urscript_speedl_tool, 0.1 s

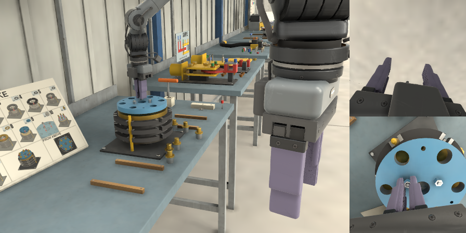R -144 336 1284, 0 100 1, 74 0 -67, 12. L 124 191 321, 0 100 0, 56 0 83, 64. Base. Camera 523, -1 32 95, 100 3 0

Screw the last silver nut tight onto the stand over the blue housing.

speedl(in_tool([0.000, 0.000, 0.000, 0.01, 0.00, 2.03]), a=5) # right
rq_move(233) # right
speedl(in_tool([0.000, 0.000, 0.000, 0.00, 0.00, 0.00]), a=5) # left
rq_move(81) # left
set_base([0.000, 0.000, 0.00])
